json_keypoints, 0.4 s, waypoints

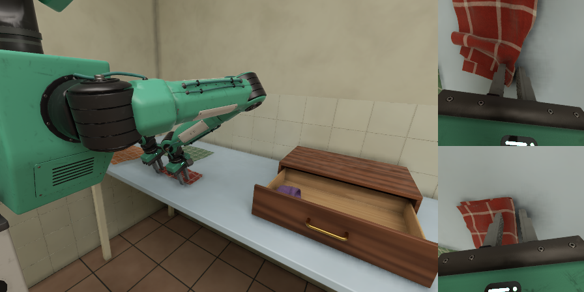R 517 -65 19, 34 -2 -94, -94 7 -34, 26. L 537 111 18, 35 -3 -94, -93 7 -35, 18. Base. Camera -153 -611 462, 83 46 -31, 50 -87 4
{"right": {"points": [476.7, -62.3, 132.2, 538.7, -66.7, 27.0, 495.5, -63.5, 11.5]}, "left": {"points": [495.5, 114.3, 130.6, 519.4, 111.8, 11.5, 555.0, 109.3, 24.8]}, "base": [0.0, 0.0, 0.000]}

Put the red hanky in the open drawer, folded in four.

{"right": {"points": [461.2, -62.1, 155.0, 518.3, -64.3, 46.0, 465.1, -62.3, 32.0]}, "left": {"points": [482.4, 122.1, 153.5, 487.5, 121.0, 30.5, 540.2, 117.3, 45.0]}, "base": [0.0, 0.1, 0.000]}
